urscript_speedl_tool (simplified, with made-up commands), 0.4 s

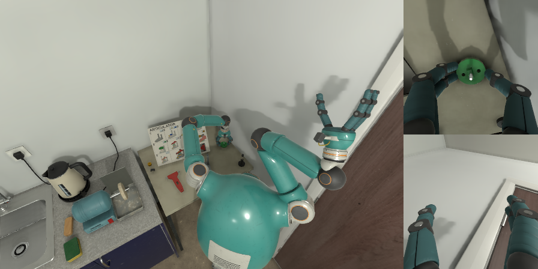R 378 363 479, 10 -77 63, 36 -57 -74, 126, tips 0 -75 146, 12 74 147, -12 74 147. L 106 1174 1035, -1 100 0, 100 1 -2, 48, tips 0 34 145, 12 -30 147, -12 -32 147. Base. Camera 2045, -4 72 70, 100 5 0

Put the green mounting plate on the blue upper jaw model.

right: speedl(in_tool([0.000, 0.000, 0.000, 0.00, 0.00, 0.00]), a=5)
right: rq_move(0)
right: set_thumb([0.000, 0.000, 0.000])
right: set_index([0.000, 0.000, 0.000])
right: set_middle([0.000, 0.000, 0.000])
left: speedl(in_tool([0.000, -0.001, -0.024, 0.00, 0.00, 0.00]), a=5)
left: rq_move(187)
left: set_thumb([0.000, 0.000, 0.000])
left: set_index([0.000, 0.000, 0.000])
left: set_middle([0.000, 0.000, 0.000])
set_base([0.000, 0.000, 0.000])
